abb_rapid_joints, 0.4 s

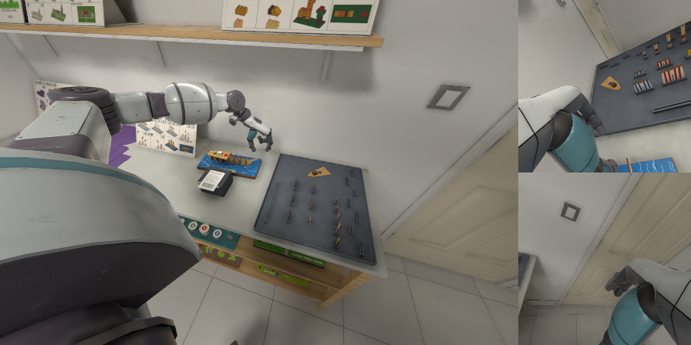R joints 109 56 -51 119 -108 102 -127, 648 -246 497, 0 0 -100, 100 0 0, 119, tips 21 -14 152, 30 130 154, 6 130 155. L joints 75 83 -63 92 109 -50 -42, 650 570 133, -1 0 -100, -78 63 1, 26, tips 21 -26 153, 22 -90 155, 9 -54 92. Torso joints 475. Base. Head 48 44. Camera 174 60 640, 49 53 -69, 74 -68 0
T_ROB_R: MoveAbsJ [108.7,56.1,-50.7,118.8,-108.2,102.4,-127.1], vmax, fine, tool0;
T_ROB_R: g_MoveTo 119.0;
T_ROB_R: Set_thumb [21.3,-13.6,151.9];
T_ROB_R: Set_index [30.0,129.6,153.6];
T_ROB_R: Set_middle [5.7,130.3,154.5];
T_ROB_L: MoveAbsJ [75.5,83.3,-62.7,91.8,109.4,-49.7,-42.0], vmax, fine, tool0;
T_ROB_L: g_MoveTo 26.0;
T_ROB_L: Set_thumb [21.4,-25.7,153.0];
T_ROB_L: Set_index [21.8,-90.4,154.7];
T_ROB_L: Set_middle [8.7,-53.9,92.4];
Set_torso [474.6];
Set_base [0.0,0.0,0.0];
Set_head [47.5,44.0];

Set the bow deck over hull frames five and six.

T_ROB_R: MoveAbsJ [108.7,56.1,-50.8,118.8,-108.2,102.4,-127.1], vmax, fine, tool0;
T_ROB_L: MoveAbsJ [78.4,74.8,-62.6,94.0,92.7,-48.1,-19.9], vmax, fine, tool0;
T_ROB_L: g_MoveTo 26.3;
T_ROB_L: Set_thumb [21.5,-25.8,153.0];
T_ROB_L: Set_index [21.6,-90.4,154.6];
T_ROB_L: Set_middle [8.7,-53.9,92.5];
Set_base [0.0,-0.1,0.0];
